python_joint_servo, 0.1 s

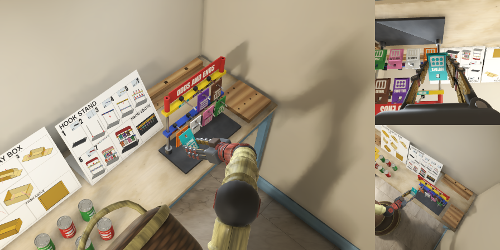R joints 46 -13 48 99 80 45 -120, 557 -266 185, 79 18 -58, -23 97 -1, 50. Torso joints 59. Base. Camera -220 281 1481, 53 -35 -78, -54 -84 1
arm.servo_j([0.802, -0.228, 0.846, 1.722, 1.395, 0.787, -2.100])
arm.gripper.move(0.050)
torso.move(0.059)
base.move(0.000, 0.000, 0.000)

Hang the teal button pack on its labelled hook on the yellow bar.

arm.servo_j([0.874, -0.220, 0.923, 1.666, 1.552, 0.931, -2.257])
arm.gripper.move(0.047)
